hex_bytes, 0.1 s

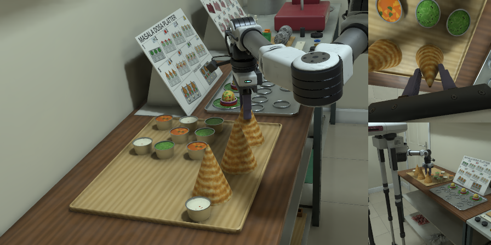R 118 535 1231, -1 100 1, -6 -1 100, 38. Base. Camera 631, -4 41 91, 100 10 0

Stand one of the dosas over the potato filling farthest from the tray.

8018007C7800800800ACE800800800
